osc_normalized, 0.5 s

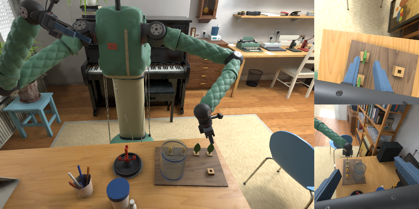R 608 -57 686, 26 89 -37, 91 -11 39, 110. L 603 558 135, 1 38 -92, 100 -3 0, 27. Camera 1322 226 840, -84 2 -55, 2 100 2

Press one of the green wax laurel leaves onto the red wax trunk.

[0.002, 0.001, -0.001, 0.000, 0.000, 0.000, -1.00, 0.003, 0.077, -0.343, 0.000, 0.000, 0.000, 0.51]
